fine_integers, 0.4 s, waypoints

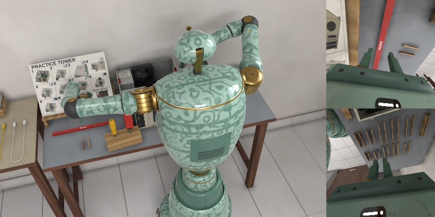R 343 -119 1033, 1 -25 -97, 100 2 1, 14. L 398 576 871, -2 -2 -100, -100 -2 2, 44. Base. Camera -1016 330 2238, 70 -11 -70, -21 -98 -6
34288,-11876,103333,20656,20979,-2601,1376,39822,57592,87143,22238,-21857,6,4423,0,0,0

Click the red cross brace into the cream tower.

36874,-28032,106684,20615,20941,-2698,1376,40145,58305,86386,22401,-21991,-102,4423,-4,-6,-1
